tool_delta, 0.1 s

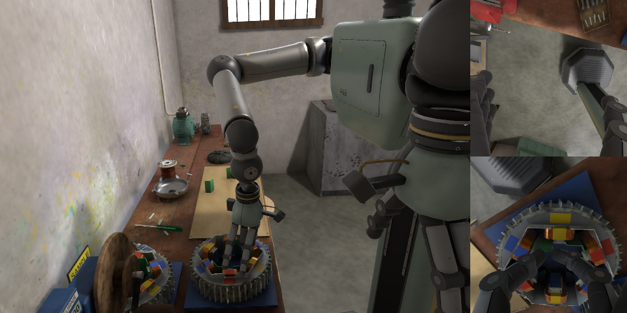R 17 531 672, 1 100 4, -41 4 -91, 6, tips 0 -13 145, 23 103 129, 0 11 146, -23 103 129. L 186 249 266, 0 100 0, -16 0 99, 126, tips 0 76 145, 23 -74 147, 0 -74 147, -23 -74 147. Base. Camera 649, -2 38 93, 100 4 0

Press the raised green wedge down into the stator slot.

R501499509500500500501t500499500i500500500m500500500r500500500 L500500500500500500500 B500500500
